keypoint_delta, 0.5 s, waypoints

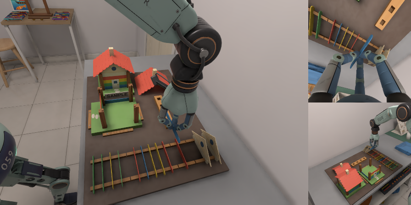R 87 367 285, 1 100 0, 96 -1 27, 0, tips 0 -8 146, 5 4 146, -5 4 145. Base. Camera 1320, 6 70 71, 100 -8 0

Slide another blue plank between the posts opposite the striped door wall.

R426493593470501492525501508t500524484i474484476m528483475
